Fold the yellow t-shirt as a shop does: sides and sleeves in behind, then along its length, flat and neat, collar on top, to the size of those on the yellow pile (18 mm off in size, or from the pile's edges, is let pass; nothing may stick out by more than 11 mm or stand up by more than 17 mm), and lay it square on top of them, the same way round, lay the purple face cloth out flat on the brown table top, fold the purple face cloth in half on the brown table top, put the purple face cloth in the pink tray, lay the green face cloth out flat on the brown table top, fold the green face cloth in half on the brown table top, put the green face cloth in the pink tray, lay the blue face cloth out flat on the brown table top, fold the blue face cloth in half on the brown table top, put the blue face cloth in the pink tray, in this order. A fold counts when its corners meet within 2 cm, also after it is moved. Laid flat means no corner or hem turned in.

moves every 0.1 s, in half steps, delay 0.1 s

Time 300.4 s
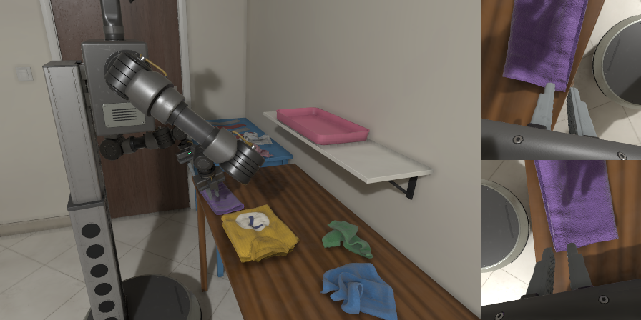C523 R479655529512593534587473542018e507584453 L455655579532595492413526459018e362622581

hold
hold
R500502500
Re496498494 Le499492496
Re489494488 L500500500e497482489
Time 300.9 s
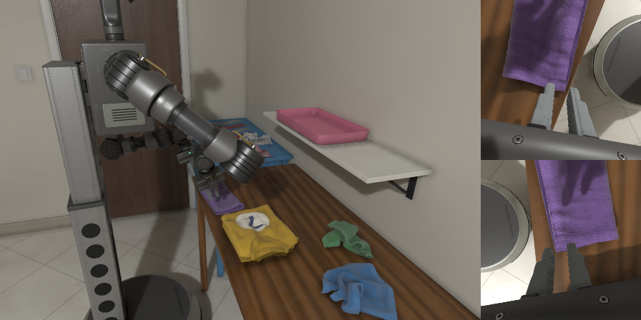C523 R479655529512593534587474542018e506584453 L455655579532594492413526459018e362621581

Re484490484 L500502500e496472480
Re481486481 Le494464473
R500502500e481482481 Le495458465
R500502500e479478480 L500500500e497454459
Re478478482 Le497452457
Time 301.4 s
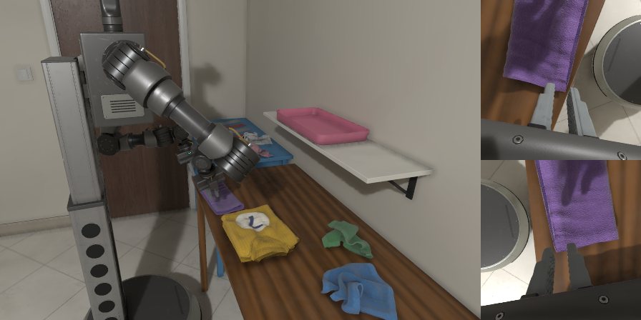C523 R479655529512593534587474542018e503581450 L455655579532595492413526459018e362615576

Re482478485 Le500454462
Re486484491 Le500468481
Re488482492 Le503470491
Re487482494 Le503468491
Re487482494 Le503468491
